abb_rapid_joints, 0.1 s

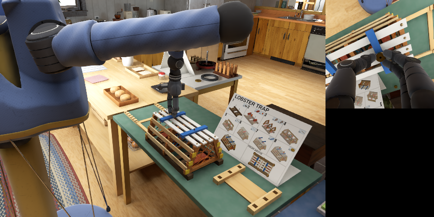R joints 104 32 -112 126 -70 0 109, 597 -99 981, 1 3 -100, 28 96 3, 16, tips 0 -21 176, 15 17 177, -15 18 177. Torso joints 773. Camera 96 -1127 1575, 35 82 -45, 92 -39 1
MoveAbsJ [103.7,31.5,-112.4,125.9,-70.1,-0.2,108.6], vmax, fine, tool0;
g_MoveTo 16.2;
Set_thumb [0.0,-20.8,176.1];
Set_index [15.2,17.4,176.8];
Set_middle [-15.2,18.2,177.5];
Set_torso [773.5];

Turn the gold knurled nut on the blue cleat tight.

MoveAbsJ [102.9,31.4,-111.3,126.0,-71.2,-1.1,132.5], vmax, fine, tool0;
g_MoveTo 1.2;
Set_thumb [0.0,-10.9,172.1];
Set_index [15.2,10.8,174.3];
Set_middle [-15.2,10.2,174.6];
